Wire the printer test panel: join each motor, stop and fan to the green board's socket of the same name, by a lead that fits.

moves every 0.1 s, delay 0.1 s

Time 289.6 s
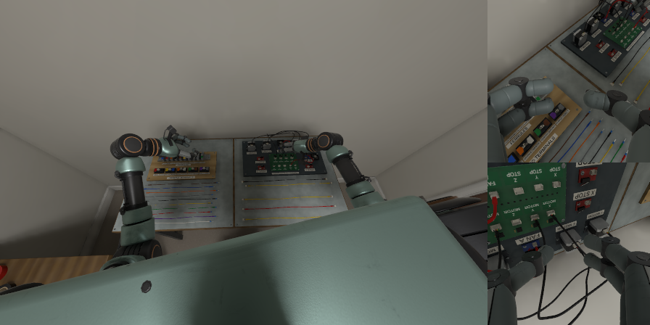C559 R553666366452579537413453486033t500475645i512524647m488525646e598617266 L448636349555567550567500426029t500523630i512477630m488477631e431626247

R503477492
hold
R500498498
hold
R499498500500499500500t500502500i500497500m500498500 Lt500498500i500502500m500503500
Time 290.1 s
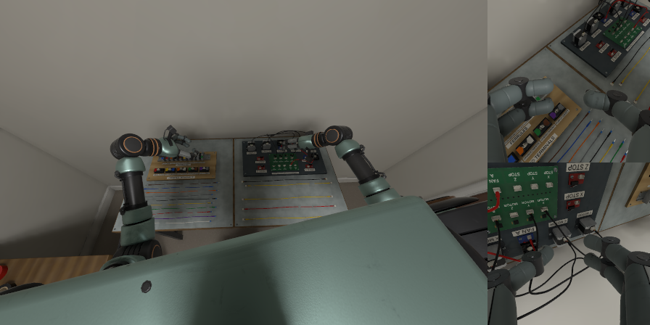C559 R554657363450579536413453483033t500475645i512524647m488525646e604613266 L448636349555567550567500426029t500523630i512477630m488477631e431626247

R490486505500494501500t500505500i500494500m500496500 Lt500496500i500505500m500505500
R479471511500488502500 Lt500496500m500505500
R472462515501484502500t500504500i500495500m500496500 L498500499499500501500t500496500i500505500m500505500
R471461517501482502500t500504500m500496500 L496503499498500502500t500497500i500505500m500505500
R474467524502482501500t500502500i500498499m500499500 L491509499496499505500t500497500i500505500m500504500
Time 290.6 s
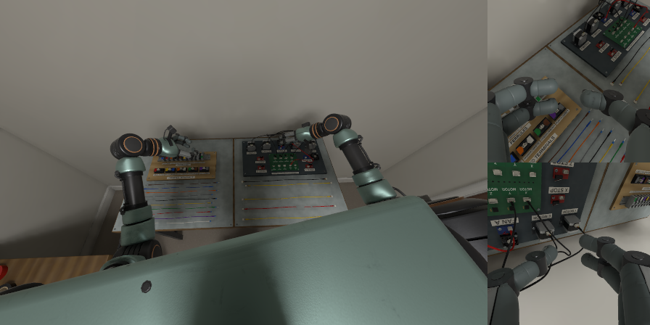C559 R546648367444578528418451470024t500479645i512519647m488521646e599614275 L448636349555567550567500426020t500520630i512482630m488482631e431626247

R477473533503481501500i500499500m500499500 L485517498492498510500t500497500m500503500
R477481535503481501500t500501500i500498500m500499500 L480520496489498513500t500496500
R475486533502482501500t500504499i500496499m500497499 L477521495487498514500t500498498i500502499m500503499
R473491526501483501500t500500501i500499500m500501500 L477519494486497514500t500499499i500501500m500501500
R470491519501483501500i500501500m500499500 L477516492486497514500t500499500
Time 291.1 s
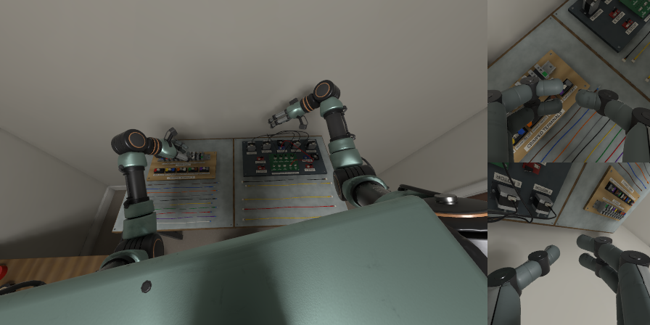C559 R534636383435576510434451443018t500482645i512516647m488518646e579609299 L440645348541582540569501428011t500515630i512487630m488487630e432624251

R468489512501483502500t500498501 L478512491487497513500i500500501
R467488507501482502500 L479510490488497512500
R465486502501482502500 L480507489488496512500
R465485499501482502500 L482505490488496511500
R467484495501482502500 L483503490489497510500
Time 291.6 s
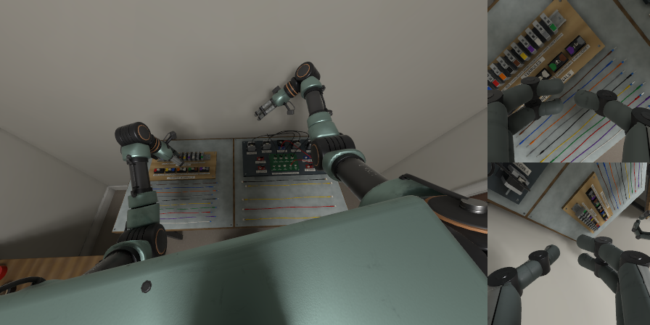C559 R517630389432573490457450425019t500481646i512517646m488518646e562596315 L428653343519596521573500432010t500514630i512487631m488487630e434622257

R469483492501482502500 L485502490490497509500
R470481488501482502500 L485500489490496509500
R472481486501483502500 L487499490490496508500
R481486488501488501500 L491498493493498506500
hold
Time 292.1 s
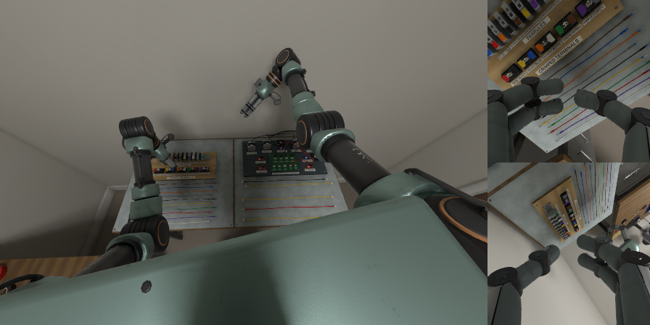C559 R501622385436571469485450415019t500481646i512517646m488518646e549582323 L420654338502600502578500437010t500514630i512487631m488487630e435620262

R500498497500499500500 L500499498
hold
R501498498
hold
hold
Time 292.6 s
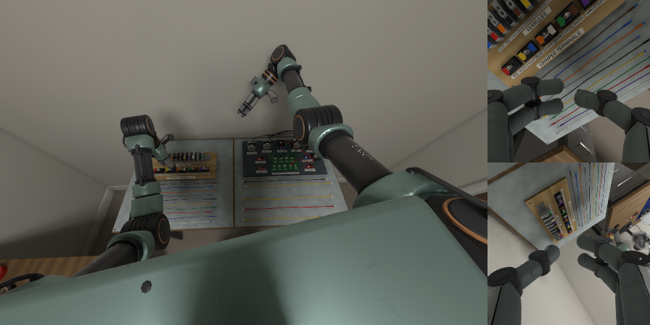C559 R499621384438571467489450414019t500481646i512517646m488518646e548579324 L419654337500600500578500437010t500514630i512487631m488487630e435619263

hold
R499499496 L499500499
hold
hold
hold
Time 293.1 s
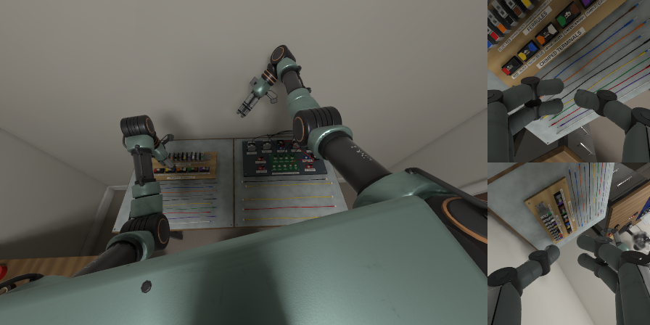C559 R499621383438571467489450414019t500481646i512517646m488518646e548580323 L419654337500600500578500437010t500514630i512487631m488487630e435619263

B500499498
B500496492
B500492481
R503499498 B501486469
B501481458
B501476447
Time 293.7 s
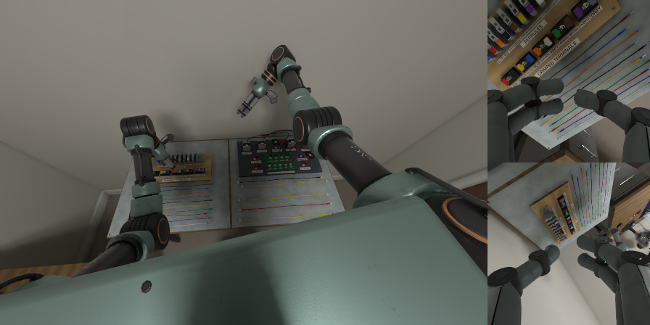C559 R499621383438571467489450414019t500481646i512517646m488518646e549580324 L419654337500600500578500437010t500514630i512487631m488487630e437619263

B500473438
B500470431
B500467425
B500465422
B499464419
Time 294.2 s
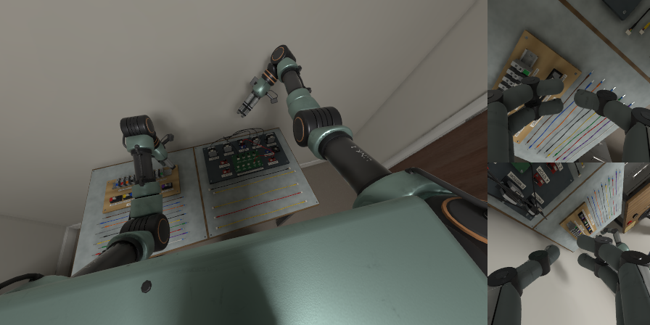C559 R499621383438571467489450414019t500481646i512517646m488518646e548580323 L419654337500600500578500437010t500514630i512487631m488487630e436619262

B499463416
B500465420
B500466422
B500467425
B500470432
